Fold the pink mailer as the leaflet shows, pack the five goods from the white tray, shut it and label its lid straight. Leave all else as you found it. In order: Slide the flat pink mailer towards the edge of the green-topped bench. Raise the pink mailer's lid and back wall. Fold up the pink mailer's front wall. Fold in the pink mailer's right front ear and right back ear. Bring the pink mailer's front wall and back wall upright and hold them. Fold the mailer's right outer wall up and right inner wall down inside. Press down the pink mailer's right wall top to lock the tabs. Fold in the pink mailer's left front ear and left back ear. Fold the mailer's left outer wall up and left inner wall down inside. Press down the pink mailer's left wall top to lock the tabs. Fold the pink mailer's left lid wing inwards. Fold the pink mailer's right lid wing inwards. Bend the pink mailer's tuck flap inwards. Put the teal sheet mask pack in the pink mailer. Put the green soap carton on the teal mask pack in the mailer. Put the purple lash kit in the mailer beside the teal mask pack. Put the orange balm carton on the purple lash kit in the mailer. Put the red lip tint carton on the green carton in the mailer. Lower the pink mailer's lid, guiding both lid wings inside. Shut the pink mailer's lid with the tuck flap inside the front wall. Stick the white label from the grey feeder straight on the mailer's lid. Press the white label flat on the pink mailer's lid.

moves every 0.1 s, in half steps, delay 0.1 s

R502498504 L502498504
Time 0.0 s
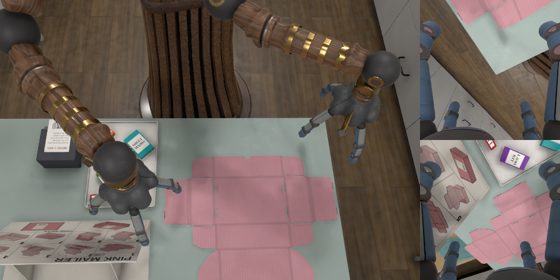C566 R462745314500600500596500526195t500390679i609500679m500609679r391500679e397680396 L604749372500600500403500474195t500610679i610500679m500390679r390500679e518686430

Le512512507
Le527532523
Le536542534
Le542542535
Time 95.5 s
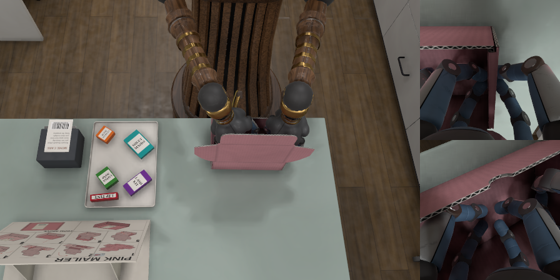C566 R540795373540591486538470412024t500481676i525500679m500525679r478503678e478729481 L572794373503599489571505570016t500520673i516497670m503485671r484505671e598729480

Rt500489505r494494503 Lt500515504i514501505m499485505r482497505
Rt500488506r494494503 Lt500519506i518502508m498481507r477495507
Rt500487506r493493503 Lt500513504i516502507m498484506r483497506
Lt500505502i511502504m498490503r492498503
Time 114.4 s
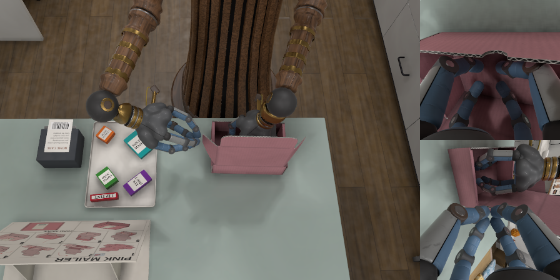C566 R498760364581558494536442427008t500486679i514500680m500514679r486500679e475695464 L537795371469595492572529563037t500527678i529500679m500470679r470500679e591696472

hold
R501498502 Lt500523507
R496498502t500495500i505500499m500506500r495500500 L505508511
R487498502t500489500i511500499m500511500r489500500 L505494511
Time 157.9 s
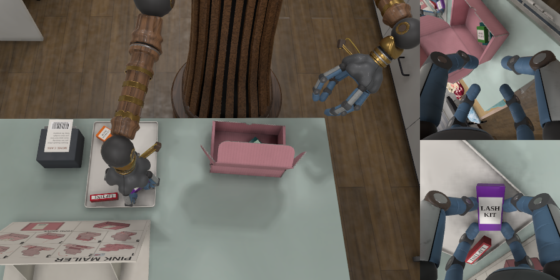C566 R452793340500600500493500400054t500462678i536504677m504536677r464497677e473694438 L600753391440571463505550587060t500540679i540500679m500460679r460500679e620701519

R522418532496486502500i489488496m491488495r512510496
R543438557495476503500m490488495r512511495
R563458579491464504500
R576470592489458505500i488487495r512512495
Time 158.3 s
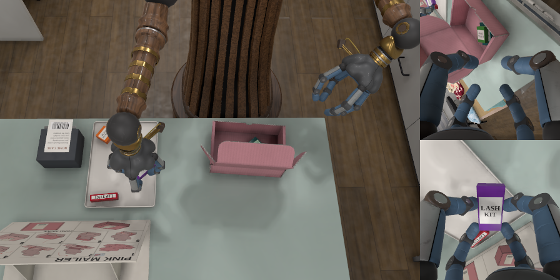C566 R458779348498600496506496400054t500462678i537504677m504536677r464497677e476699451 L600753391440571463505550587060t500540679i540500679m500460679r460500679e620701519

R579476599487454506500
R579476599487454506500m489488495r512513495
R581478598489454505500
R583478593489456505500m488487495
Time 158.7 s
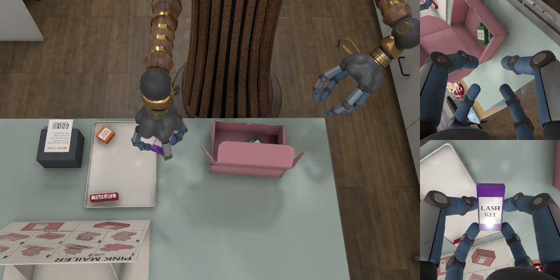C566 R475773368496599485539487409055t500462678i537503677m504536677r464497677e480706480 L600753391440571463505550587060t500540679i540500679m500460679r460500679e620701519

R586482576494462505500
R592486557497468504500m487487495
R601490533501478502500
R608492512504486500500
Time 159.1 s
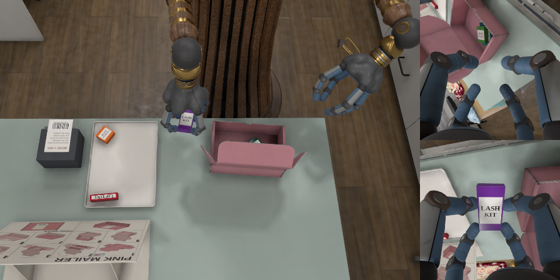C566 R495770383498598479562485423055t500462678i537504677m503537678r464497677e481706500 L600753391440571463505550587060t500540679i540500679m500460679r460500679e620701519

R614498492508492498500
R616502477513496498500
R605510465515498499500
R586522456517500498500
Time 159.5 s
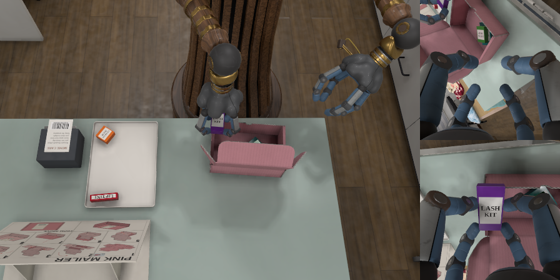C566 R520770380498599486566491426055t500462678i537504677m503537678r464497677e483706490 L600753391440571463505550587060t500540679i540500679m500460679r460500679e620701519

R554544451518500496500
R528566453518500496500
R509584469512500497500
R499588489505500496500
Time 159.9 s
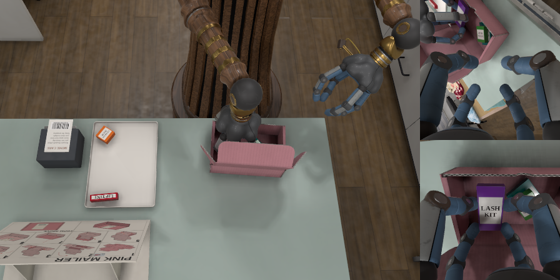C566 R531782370499600499566500425055t500462678i537504677m503537678r464497677e487704467 L600753391440571463505550587060t500540679i540500679m500460679r460500679e620701519

R496572502
R495546504
R496522502
hold
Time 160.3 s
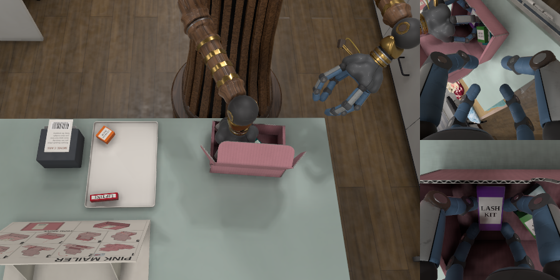C566 R531796370500600500566501425055t500462678i537504677m503537678r464497677e488703462 L600753391440571463505550587060t500540679i540500679m500460679r460500679e620701519

hold
hold
hold
hold
R496498502
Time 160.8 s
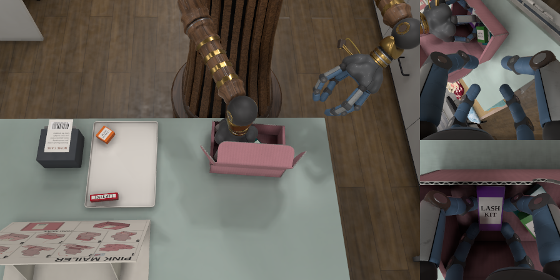C566 R531796369500600500566500425055t500462678i537504677m503537678r464497677e488703462 L600753391440571463505550587060t500540679i540500679m500460679r460500679e620701519

R495498503
hold
Rt501510496i487487495m487487494
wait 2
Rt501505498i494496498m496493498r506504498
Rt500501500i500500499m500500501r501500500
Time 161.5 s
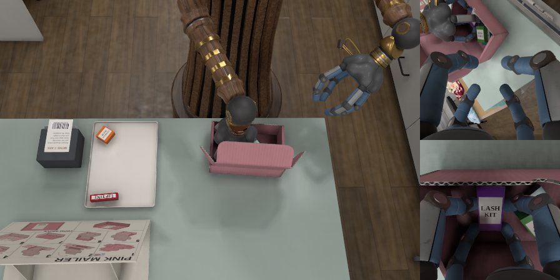C566 R531796369500600500566500425055t500462678i537504677m503536677r464497677e488703462 L600753391440571463505550587060t500540679i540500679m500460679r460500679e620701519

Rt500499500i501500500m500501500r499500500
Rt500498500i502499500m499502500r498501500
Rt500497500i502498500r497501500
Rt500497500i503498500m499503500r497501500
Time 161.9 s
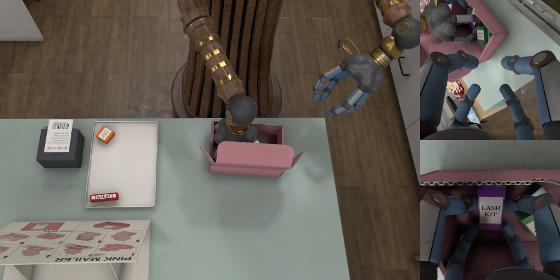C566 R531796369500600500566500425058t500461678i539505677m504538678r463496678e488703462 L600753391440571463505550587060t500540679i540500679m500460679r460500679e620701519

Rt500490500i510497500m498511500r489502500
Rt500488500i513496501m497512500r488503501
Rt500488500i509497501m497509501r491503501
Rt500492500i504499501
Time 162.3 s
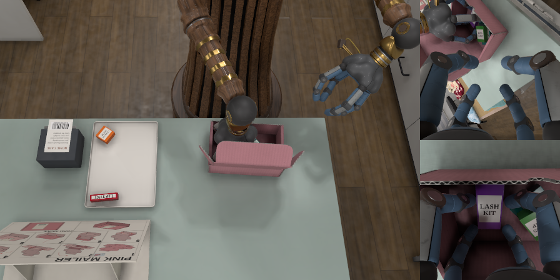C566 R531796369500600500566500425075t500452678i547502678m502546678r454498678e488703462 L600753391440571463505550587060t500540679i540500679m500460679r460500679e620701519

hold
Rt500502499i496500499m499496499r504500499
Rt500510498i489500497m500489497r511500497
Rt500514497i483500495m500482495r518500495
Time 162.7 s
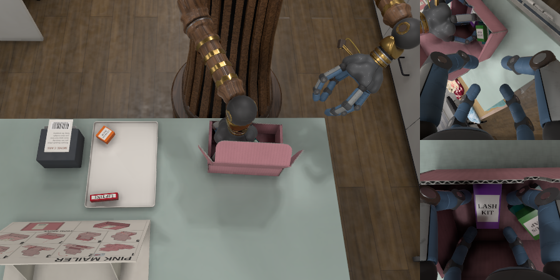C566 R531796369500600500566500425083t500446678i549500678m500549678r452500678e488703462 L600753391440571463505550587060t500540679i540500679m500460679r460500679e620701519

Rt500512497m500485495
R499474503t500496502i509500503m500510503r490500503
R499432503t500492503i514499504m500516504r483500504
R495408509498500501500t500491503i516499504m500517504r482500504
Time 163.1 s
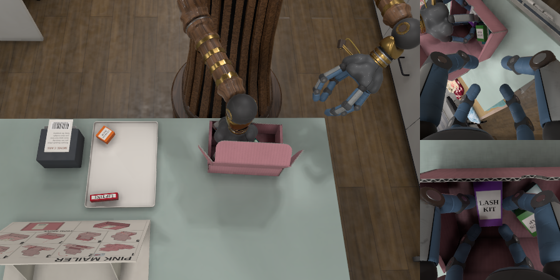C566 R531792369500600500566500425067t500454677i543501677m500540677r459500677e488703463 L600753391440571463505550587060t500540679i540500679m500460679r460500679e620701519

R491408522494500501500t500497501i506500501m500507501r493500501
R481424543486500503500i501500500m500501500r499500500
R464442564477500502500t500501500i498500500r502500500
R439462567477500502500i498500500
